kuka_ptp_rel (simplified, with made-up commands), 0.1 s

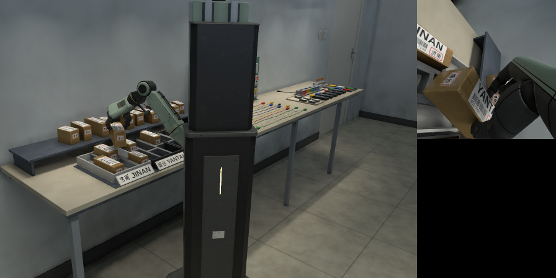R joints -53 4 131 11 -87 -58, 359 412 107, 53 13 -84, -23 97 0, 33, tips 20 20 149, 20 91 150, 8 53 76, -13 51 68. Torso joints 673. Base. Camera -1388 237 666, 93 -14 -34, -14 -99 3

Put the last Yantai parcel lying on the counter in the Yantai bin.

PTP_REL {A1 4.51, A2 0.88, A3 -0.68, A4 5.28, A5 -2.17, A6 -4.78}
GRIP(18.1)
